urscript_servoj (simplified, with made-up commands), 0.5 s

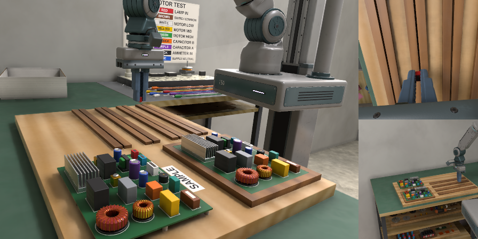R joints 3 41 21 105 -23 39 -67, 551 108 77, 0 -1 -100, 99 14 0, 7. Torso joints 538. Camera 784 785 216, -45 -86 -26, -89 45 6
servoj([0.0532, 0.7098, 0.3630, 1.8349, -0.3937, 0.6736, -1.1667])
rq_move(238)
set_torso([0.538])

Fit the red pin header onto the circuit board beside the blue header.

servoj([-0.1566, 0.6708, 0.3753, 1.8562, -0.3751, 0.6935, -0.9583])
rq_move(254)
